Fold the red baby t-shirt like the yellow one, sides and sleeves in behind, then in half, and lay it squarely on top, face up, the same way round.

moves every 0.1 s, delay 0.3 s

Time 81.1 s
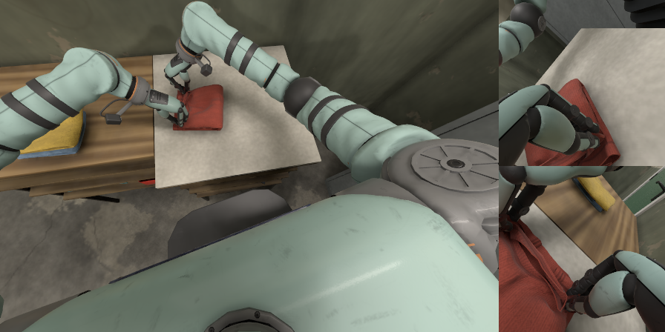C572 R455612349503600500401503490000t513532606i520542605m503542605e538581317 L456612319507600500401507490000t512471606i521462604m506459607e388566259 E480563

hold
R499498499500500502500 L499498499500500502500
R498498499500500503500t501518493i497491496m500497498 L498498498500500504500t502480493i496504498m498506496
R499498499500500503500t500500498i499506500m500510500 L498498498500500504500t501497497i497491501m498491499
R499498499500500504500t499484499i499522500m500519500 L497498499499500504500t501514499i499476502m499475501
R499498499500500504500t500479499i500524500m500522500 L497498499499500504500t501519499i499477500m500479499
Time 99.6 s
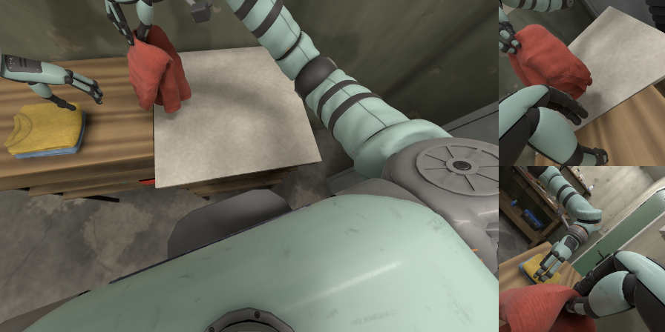C572 R448562333459591492411458483000t513530606i518542606m503543605e543572323 L409587314500600500409500458044t513489605i518432606m504432605e372544236 E480563

hold
hold
hold
hold
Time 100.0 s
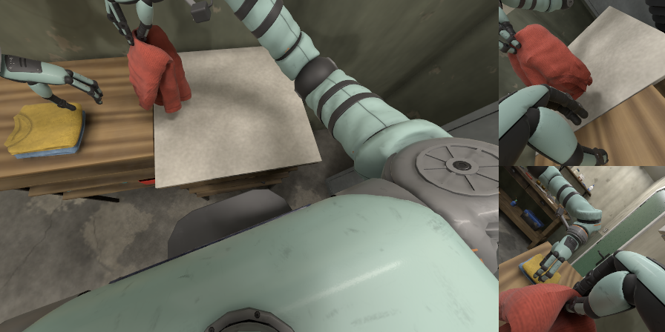C572 R448562333459591492411458483000t513530606i518542606m503543605e543572323 L409587314500600500409500458044t513489605i518432606m504432605e372544236 E480563

hold
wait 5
R502495499
R502491499
R502489499
